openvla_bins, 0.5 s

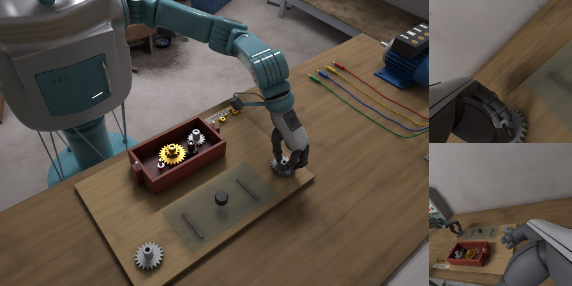R -426 -127 588, 60 -3 80, 54 75 -38, 96, tips 15 -12 123, 21 106 124, 4 106 125. L 163 45 800, -2 67 74, -63 -58 51, 9, tips 15 -32 124, 23 -55 125, 6 -58 125. Camera 655, 3 -67 -74

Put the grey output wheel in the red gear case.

128 128 128 128 128 128 255 128 128 128 128 128 128 128 128 128 125 106 103 128 135 136 0 128 128 128 128 128 128 128 128 128
